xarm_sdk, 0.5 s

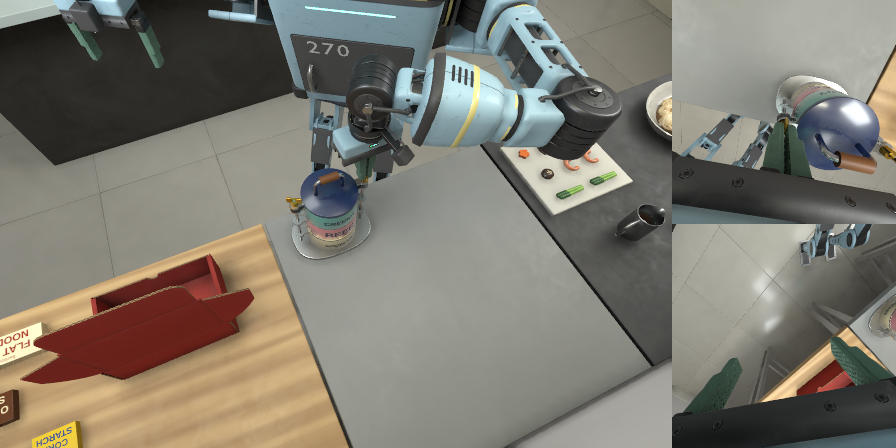R 310 -379 340, 0 0 -100, 0 100 0, 110. L 378 72 191, -1 0 -100, 58 -82 0, 3. Base. Camera 837 105 817, -47 -9 -88, -18 98 -1
right.set_servo_cartesian([309.7, -379.3, 339.5, 179.7, 0.2, -179.9])
right.set_gripper_position(850)
left.set_servo_cartesian([378.3, 71.8, 191.1, -179.8, 0.2, 35.4])
left.set_gripper_position(25)
base.move(0.0, 0.0, 0.0)

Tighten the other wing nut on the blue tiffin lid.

right.set_servo_cartesian([309.6, -379.6, 339.4, 179.7, 0.2, -179.9])
left.set_servo_cartesian([378.2, 71.8, 191.1, -179.8, 0.2, 36.0])
left.set_gripper_position(203)
base.move(0.0, -0.1, 0.0)
